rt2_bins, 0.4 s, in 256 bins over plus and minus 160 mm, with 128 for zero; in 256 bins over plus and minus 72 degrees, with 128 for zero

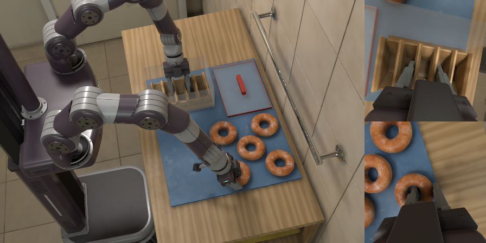R 563 -286 26, 40 -5 -92, -12 -99 0, 39. L 438 126 49, 1 -43 -90, -100 -1 0, 55. Base. Camera 365 -935 1392, 3 56 -83, 98 -17 -8

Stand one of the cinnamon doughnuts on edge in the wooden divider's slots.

0 128 128 128 128 128 128 155 128 128 127 128 128 128 61 128 128 128
